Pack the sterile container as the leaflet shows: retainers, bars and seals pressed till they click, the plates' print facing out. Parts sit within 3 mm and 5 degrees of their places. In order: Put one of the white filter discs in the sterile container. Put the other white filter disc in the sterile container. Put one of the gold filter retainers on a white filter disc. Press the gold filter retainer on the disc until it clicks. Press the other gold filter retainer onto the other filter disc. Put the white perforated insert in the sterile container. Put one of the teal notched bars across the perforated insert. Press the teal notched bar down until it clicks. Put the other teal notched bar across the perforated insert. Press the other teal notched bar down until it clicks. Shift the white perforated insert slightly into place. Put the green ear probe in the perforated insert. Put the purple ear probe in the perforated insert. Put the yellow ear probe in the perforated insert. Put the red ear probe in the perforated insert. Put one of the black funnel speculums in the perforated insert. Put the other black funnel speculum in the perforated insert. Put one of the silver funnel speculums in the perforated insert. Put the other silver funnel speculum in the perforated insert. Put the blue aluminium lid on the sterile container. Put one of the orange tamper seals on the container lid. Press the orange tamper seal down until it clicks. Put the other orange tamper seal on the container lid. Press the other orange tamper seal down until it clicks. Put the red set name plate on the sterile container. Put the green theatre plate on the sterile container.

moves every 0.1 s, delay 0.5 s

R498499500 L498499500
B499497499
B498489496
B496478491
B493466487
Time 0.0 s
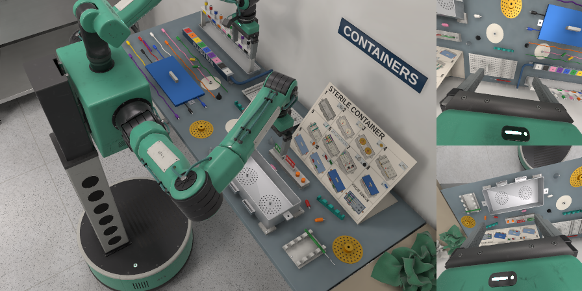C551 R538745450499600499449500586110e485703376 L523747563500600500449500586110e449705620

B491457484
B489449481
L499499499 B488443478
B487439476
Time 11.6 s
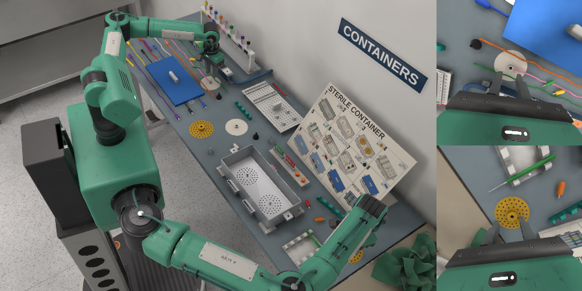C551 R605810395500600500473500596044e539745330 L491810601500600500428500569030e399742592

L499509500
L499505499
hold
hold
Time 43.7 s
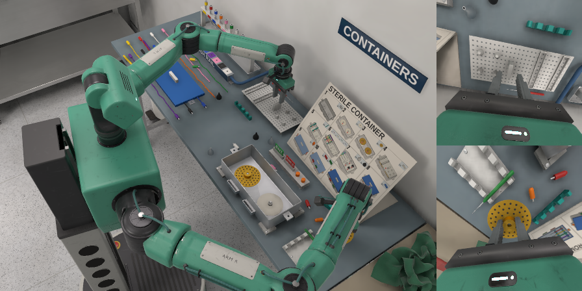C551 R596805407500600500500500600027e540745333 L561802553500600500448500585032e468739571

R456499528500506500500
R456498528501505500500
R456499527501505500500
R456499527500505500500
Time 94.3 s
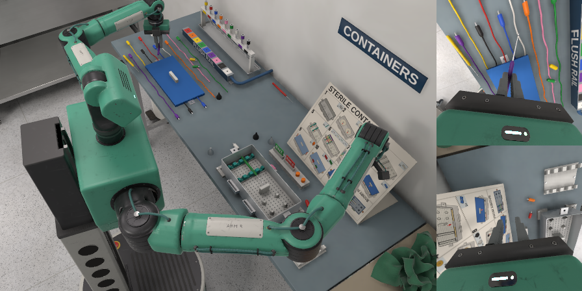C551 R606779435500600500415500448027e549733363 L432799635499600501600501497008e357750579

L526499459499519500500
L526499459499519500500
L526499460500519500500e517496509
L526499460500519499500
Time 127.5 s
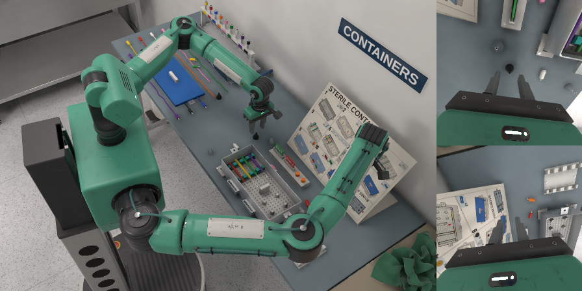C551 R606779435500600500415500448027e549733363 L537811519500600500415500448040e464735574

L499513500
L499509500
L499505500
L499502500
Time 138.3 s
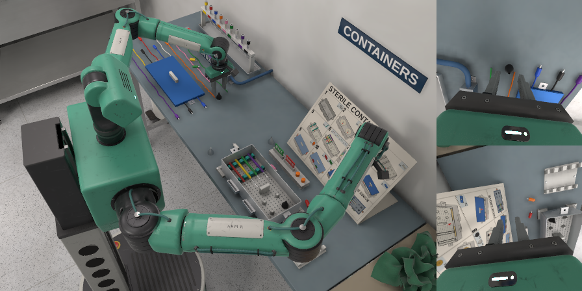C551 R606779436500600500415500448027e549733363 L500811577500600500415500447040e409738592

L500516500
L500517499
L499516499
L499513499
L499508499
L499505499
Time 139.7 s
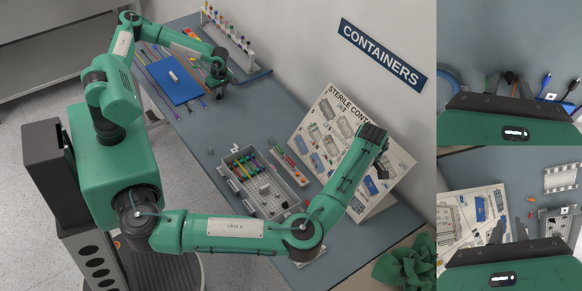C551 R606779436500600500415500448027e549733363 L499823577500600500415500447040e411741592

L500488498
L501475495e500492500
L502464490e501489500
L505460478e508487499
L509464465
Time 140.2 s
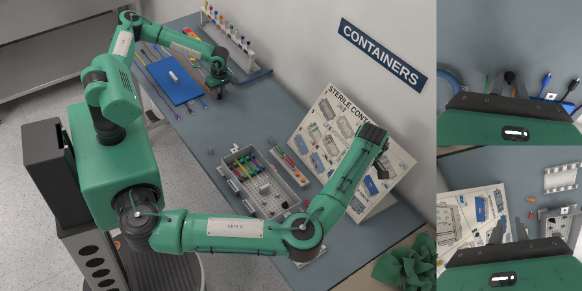C551 R606779436500600500415500448027e549733363 L500823577500600500415500447024e411741592

L513472456
L515480451500501500500
L515489449
L515494448e539491493
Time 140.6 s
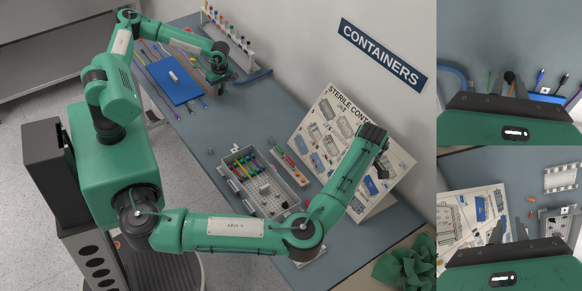C551 R606779436500600500415500448027e549732363 L500815576500600500415500447024e410738592

L516497447e544491490
L516498447e545493488
L516499447e546493485
L515499448e545494483
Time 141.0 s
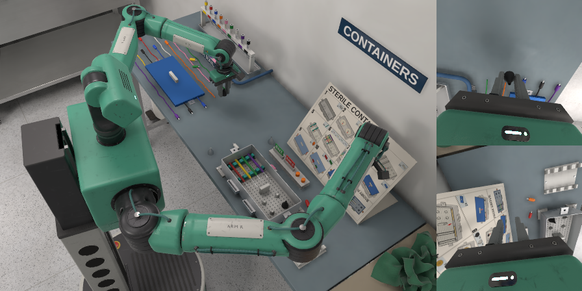C551 R606779435500600500415500448027e549733363 L505801558500600500415500447024e419734591

L515499448
L516499448
L516499448
L516499448500501500500
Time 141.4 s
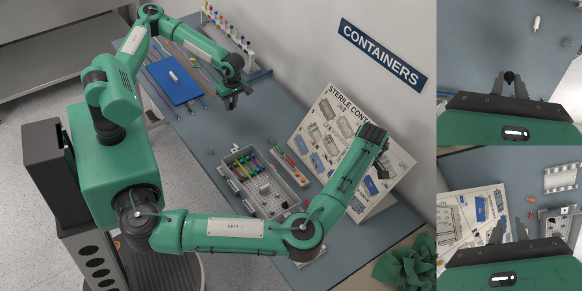C551 R606779436500600500415500448027e549733363 L512800536500600500415500447024e436730588

L515499448e544496468
L515499448
L515498448
L515499448
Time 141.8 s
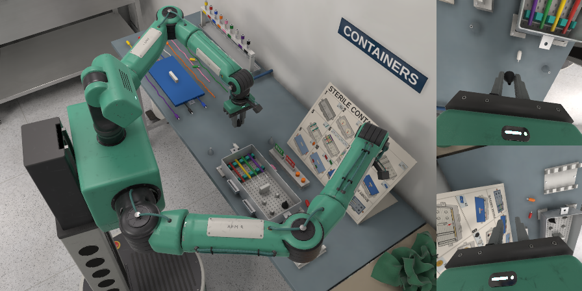C551 R606779435500600500415500448027e549733363 L519800513500600500415500447024e455728579

L515499448
L515500449
L515499449
L515499448e528501455
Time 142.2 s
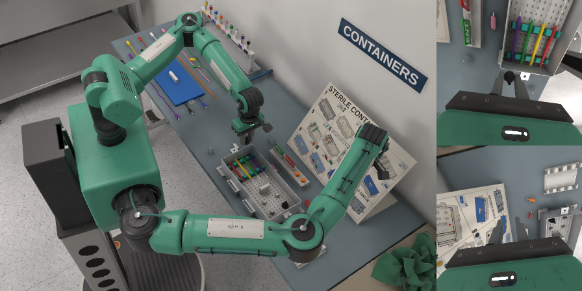C551 R606779435500600500415500448027e549733363 L525800494499600500415500448024e473726566

L515499448e526501452
L515500449
L515501449
L514502451
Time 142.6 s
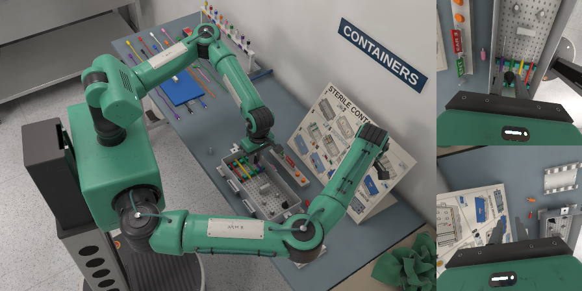C551 R607779435500600500415500448027e549733363 L532800471499600500415500448024e488727549

L512503458
L509504469
L504503484
hold
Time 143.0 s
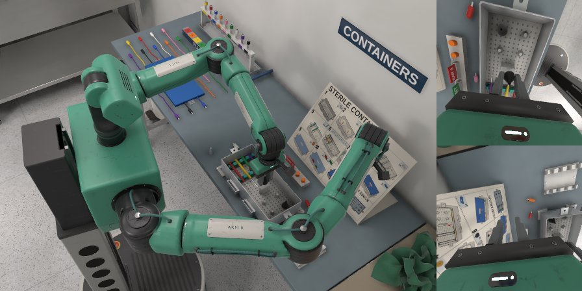C551 R607779435500600500415500448027e549733363 L539800446499600501415500448024e499728529

L499499501
hold
L499499500500501500500
hold
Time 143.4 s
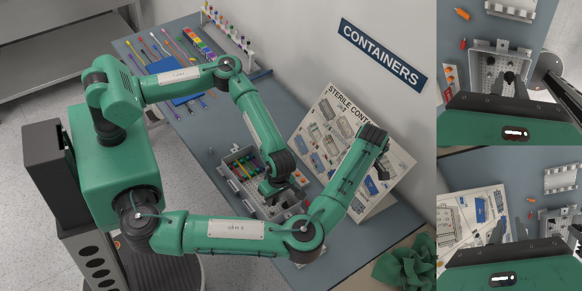C551 R607779435500600500415500448027e549733363 L545802428500600500415500448024e505731511

L498502501
L498507502
L498512503
L498513502
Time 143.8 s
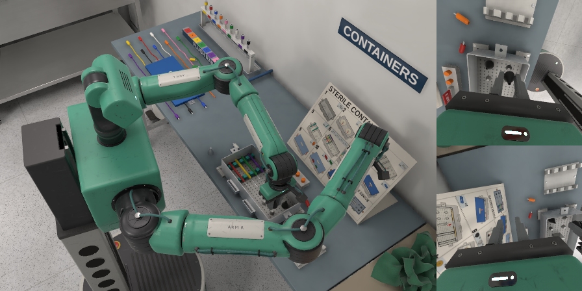C551 R606779435500600500415500448027e549733363 L545802426500600500415500448024e505731509

L499514501
L499515500
L499515500
L499513501
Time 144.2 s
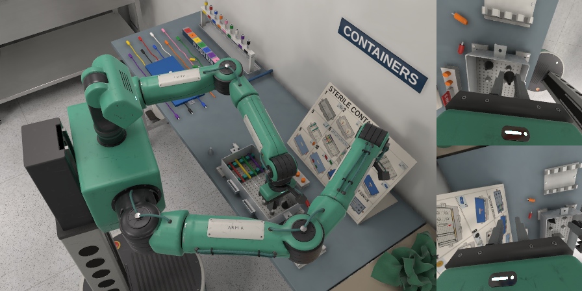C551 R607779435500600500415500448027e549733363 L545804427500600500414500449024e505732510

L498510501
L498506501
L499503500
L499500500
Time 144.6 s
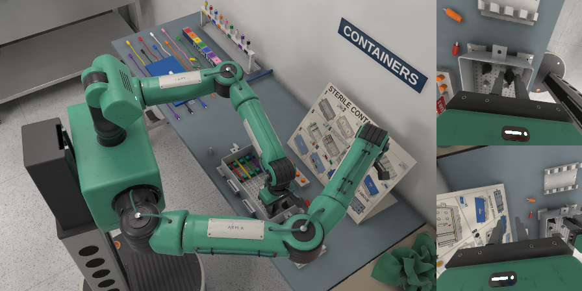C551 R607779435500600500415500448027e549733363 L545810427500600500414500449024e506735509

hold
hold
hold
hold
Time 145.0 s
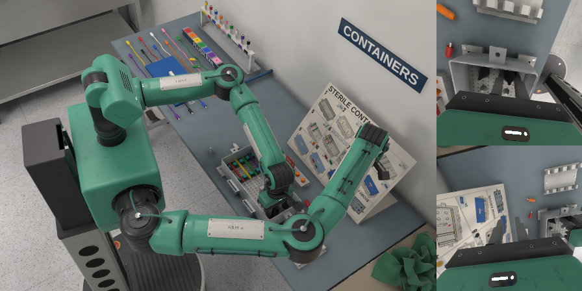C551 R607779435500600500415500448027e549733363 L545815427500600500414500449024e506738509

L498499502
L498499503
hold
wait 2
L498499500500500500510
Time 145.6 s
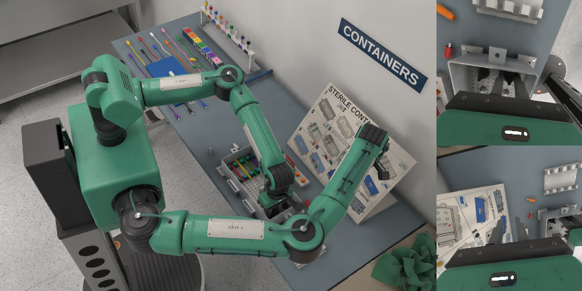C551 R607779435500600500415500448027e549733363 L545815427500600500414500449024e506738509

hold
hold
L499499501
L499497501
L499492501
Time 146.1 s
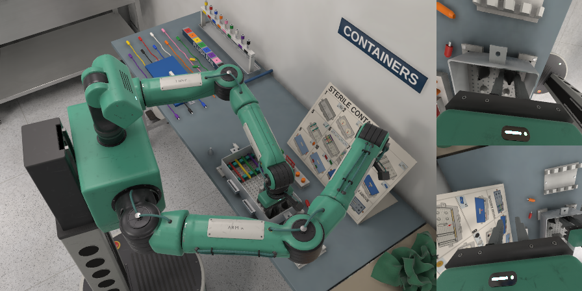C551 R607779435500600500415500448027e549733363 L545815427500600500414500449024e506738510

L499486500
L499482500
L499477505
L499469515
L500470528500500500506
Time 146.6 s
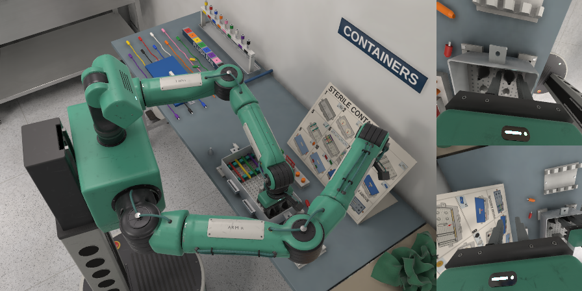C551 R607779435500600500415500448027e549733363 L545815427500600500414500449034e506738510

L501481541
L503491550500499500500
L503497553
L503499553e484498538
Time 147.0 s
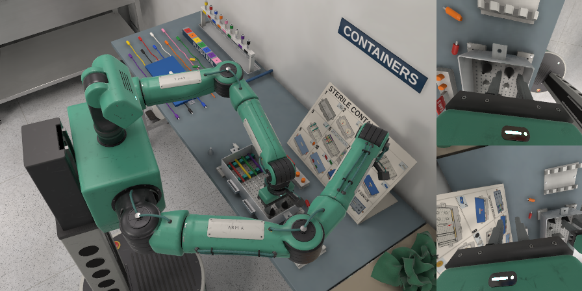C551 R607779435500600500415500448027e549733363 L545808428500600500414500449034e505734511

L502499552e483498536
L502498553e482501535
L502499553e481501533
L503500553
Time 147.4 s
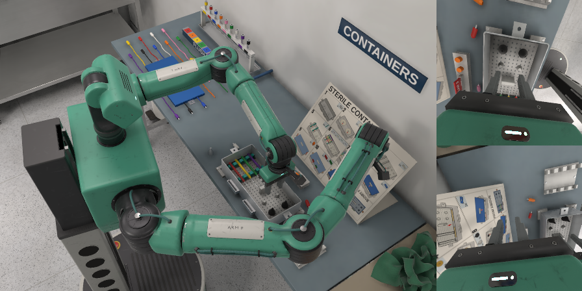C551 R606779435500600500415500448027e549733363 L546799444500600500414500448040e501729524

L503500553
L502502552
L502503552
L503507552
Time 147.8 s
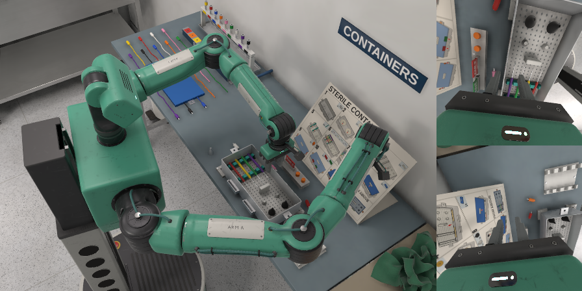C551 R607779435500600500415500448027e549733363 L548799463500600500414500448040e494728541

L503513550
L502519542
L501524527500499500500
L500521514
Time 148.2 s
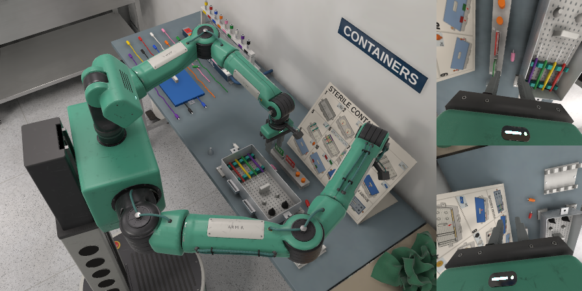C551 R607779435500600500415500448027e549733363 L550800489500600500414500448040e485729554

L499510504
hold
hold
hold
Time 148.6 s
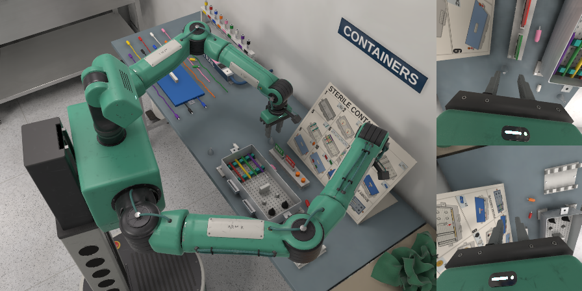C551 R606779435500600500415500448027e549733363 L552805510500600500414500448040e477733564

hold
hold
L500500499
hold
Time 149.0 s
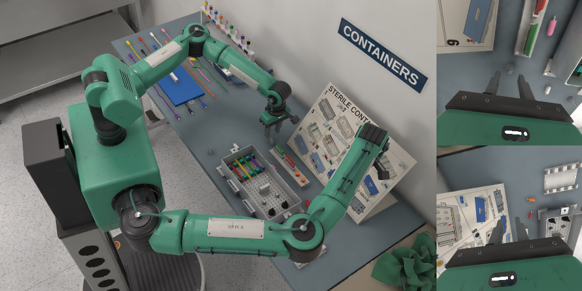C551 R606779435500600500415500448027e549733363 L552811513499600500415500448040e476736565

hold
hold
L498505499
L498512498
L499516498
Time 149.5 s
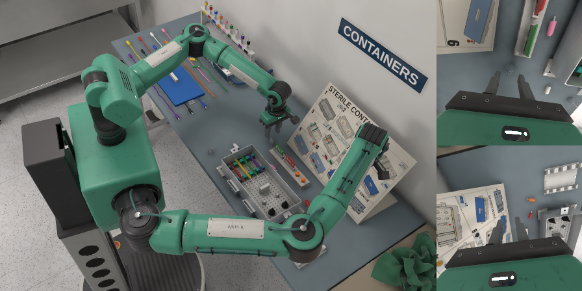C551 R606779435500600500415500448027e549733363 L552811513500600500415500448040e476736565

L499517499e503506497
L499516500
L499512500
L499508500
L499505500
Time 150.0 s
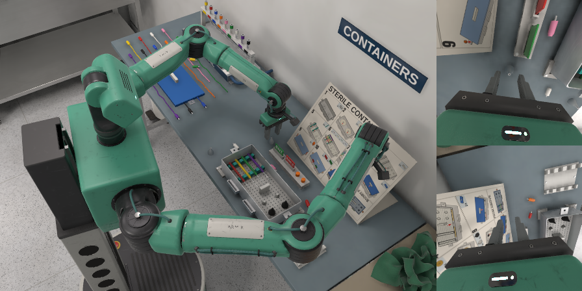C551 R606779435500600500415500448027e549733363 L552813513500600500415500448040e477738565

hold
hold
L499499500500500499460
hold
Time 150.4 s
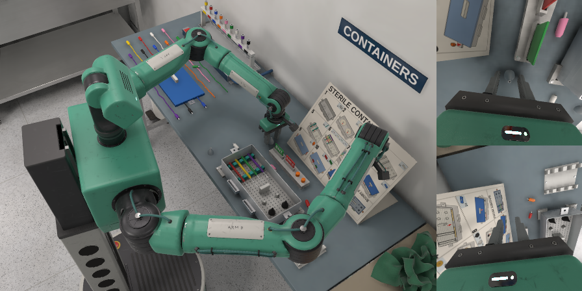C551 R607779435500600500415500448027e549733363 L552821513500600500415500448040e477740564

hold
hold
L499498500
L499494499
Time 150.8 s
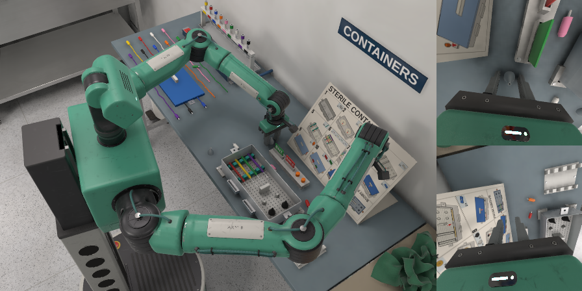C551 R606779435500600500415500448027e549733363 L552822513500600500415500448040e478741564

L499488499
L499475498
L498463496
L498456487
L499457477
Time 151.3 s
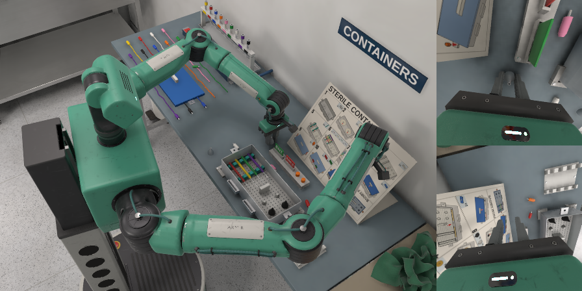C551 R606779435500600500415500448027e549733363 L552822513500600500415500448024e477741564

L499470464
L499485454500501501500
L499495448
L499498447e525498470
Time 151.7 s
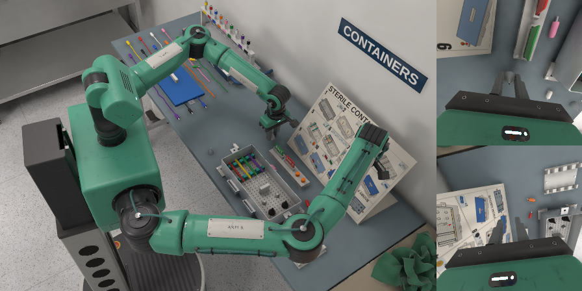C551 R607779435500600500415500448027e549733363 L552813512501600500415500448024e476736564

L499499447e524497468
L499499447
L499500447
L499499448
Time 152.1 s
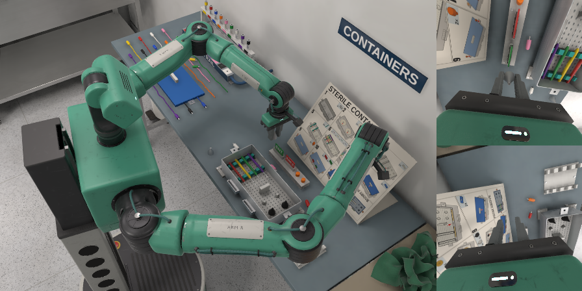C551 R606779435500600500415500448027e549733363 L552800498500600500415500448024e482730558

L498501448
L498502450
L498504457
L499504468
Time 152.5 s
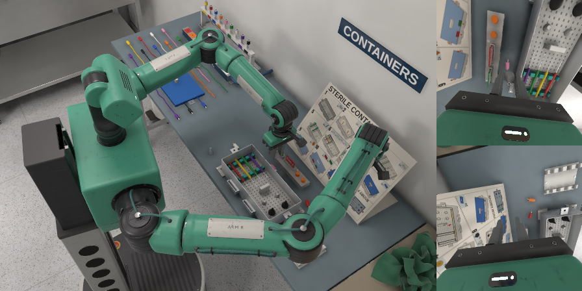C551 R606779435500600500415500448027e549733363 L551800475500600500414500448024e491729545

L499503483
hold
hold
hold
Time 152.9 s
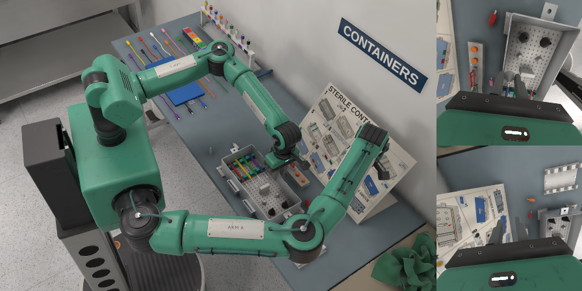C551 R607779435500600500415500448027e549733363 L551800452499600500414500448024e500730529

hold
hold
L498505502
L497511503
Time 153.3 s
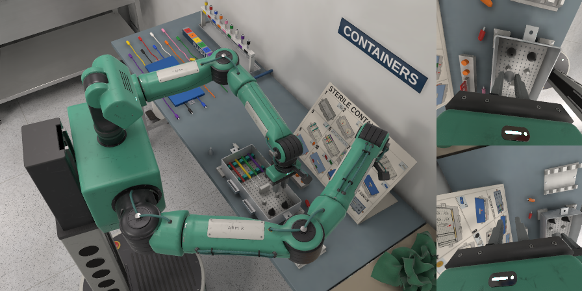C551 R607779435500600500415500448027e549733363 L551802443500600500414500448024e502731522

L498513503
L499513501
L499515500
L499516500
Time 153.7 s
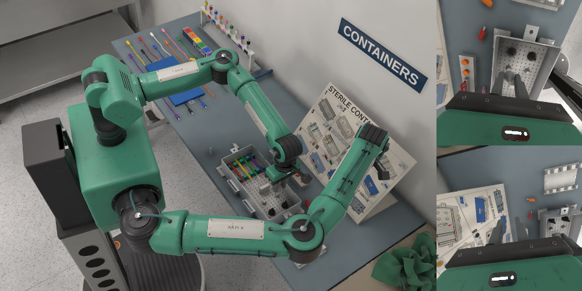C551 R607779435500600500415500448027e549733363 L551802443500600500414500448024e502731522

L499514501
L499511501
L498508501
L498504500
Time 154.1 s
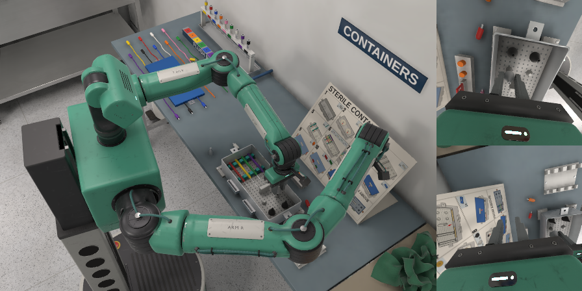C551 R607779435500600500415500448027e549733363 L551807444500600500414500448024e502734522

hold
hold
L498502501500500500510
hold
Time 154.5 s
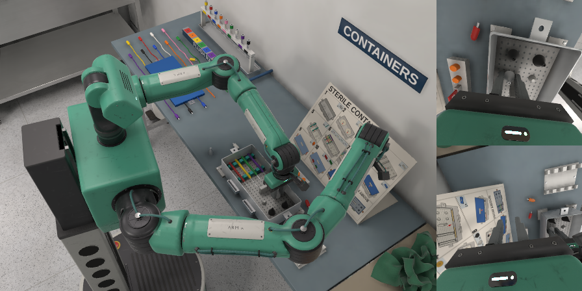C551 R607779435500600500415500448027e549733363 L551814444500600500414500448024e503738522

hold
L499499500
L499497500
L499493500
L499488501
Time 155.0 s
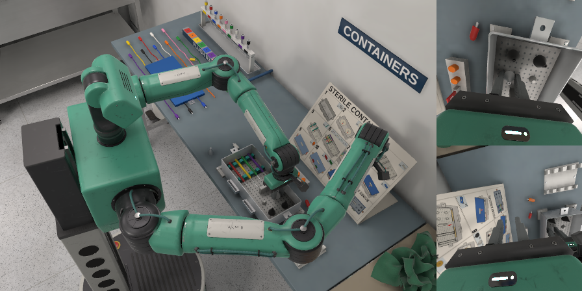C551 R606779435500600500415500448027e549733363 L551814444500600500414500448027e503738522

L499484501
L497480501
L491473506
L484468514500500500507
